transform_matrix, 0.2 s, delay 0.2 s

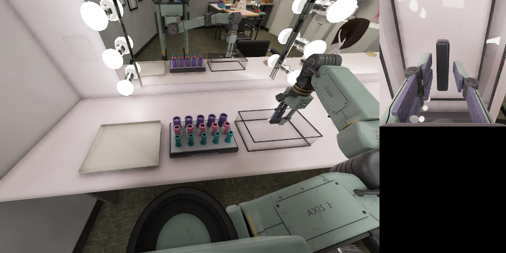R 611 -473 110, 0 0 -100, -100 0 0, 32. Base. Head -6 49. Camera 234 -8 534, 66 -7 -75, -10 -100 0
matrix: 0.003 -1.000 0.001 0.611 -1.000 -0.003 -0.002 -0.473 0.002 -0.001 -1.000 0.110; gripper: 0.032
base: 0.000 0.000 0.000
head: -0.099 0.851

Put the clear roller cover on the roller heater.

matrix: 0.003 -1.000 0.002 0.610 -1.000 -0.003 -0.002 -0.474 0.002 -0.002 -1.000 0.104; gripper: 0.010
